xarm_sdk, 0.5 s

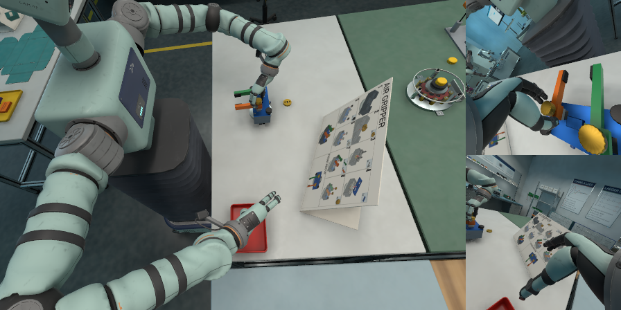R 388 -308 1086, 14 50 -85, 88 32 34, 81, tips 13 -10 103, 18 89 104, 3 90 105. L 422 129 985, 0 0 -100, 64 76 0, 39, tips 13 -14 104, 18 -65 105, 4 -65 105. Base. Camera 386 -480 1714, -9 46 -88, 99 -3 -12
right.set_servo_cartesian([387.6, -308.0, 1085.7, 158.2, -23.5, 119.2])
right.set_gripper_position(850)
right.move_thumb(12.6, -10.3, 103.3)
right.move_index(17.8, 89.0, 104.3)
right.move_middle(3.4, 89.6, 105.3)
left.set_servo_cartesian([422.3, 129.2, 985.1, 180.0, 0.3, 139.9])
left.set_gripper_position(408)
left.move_thumb(12.8, -13.6, 104.4)
left.move_index(17.7, -64.8, 105.3)
left.move_middle(3.7, -64.9, 105.1)
base.move(0.0, 0.0, 0.0)

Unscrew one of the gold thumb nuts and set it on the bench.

right.set_servo_cartesian([387.1, -307.3, 1086.1, 158.2, -23.5, 119.2])
left.set_servo_cartesian([421.4, 130.1, 984.4, 179.9, 0.2, 140.2])
left.set_gripper_position(276)
left.move_thumb(12.8, -21.6, 104.4)
left.move_index(17.7, -56.7, 105.3)
left.move_middle(3.7, -56.9, 105.1)
base.move(0.1, 0.1, 0.0)
